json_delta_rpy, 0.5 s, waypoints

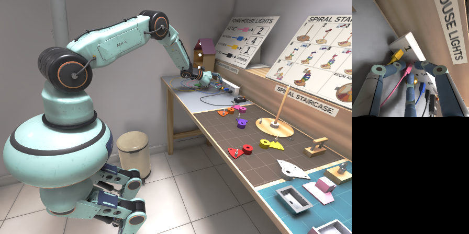R 720 306 35, 91 -2 -41, 19 -87 46, 22, tips 0 -20 147, 16 9 147, -17 9 147. Base. Camera 131 -600 391, 27 82 -51, 95 -30 1

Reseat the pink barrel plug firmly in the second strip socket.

{"arm": {"position": {"x": -30.1, "y": -1.8, "z": 24.3}, "rotation": {"roll": 0.3, "pitch": 1.7, "yaw": 0.6}, "grip": 0.23, "thumb": {"thumb_x": 0.0, "thumb_y": -7.1, "thumb_z": 0.3}, "index": {"index_x": 6.9, "index_y": 4.1, "index_z": 0.1}, "middle": {"middle_x": -6.8, "middle_y": 4.0, "middle_z": 0.2}}}
